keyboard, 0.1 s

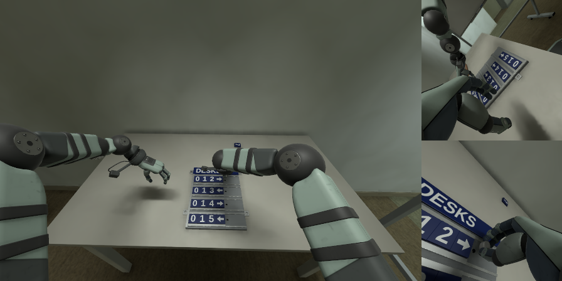R 72 586 469, 0 100 1, 33 -1 94, 9, tips 13 28 104, 20 50 105, 5 50 105, -8 35 47. L -214 505 374, 0 100 0, -100 0 2, 48, tips 13 -9 105, 20 -69 106, 5 -69 105, -8 -34 55. Base. Camera 642, 0 62 78, 100 0 0

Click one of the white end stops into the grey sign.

R> d1 f6 s1 x9
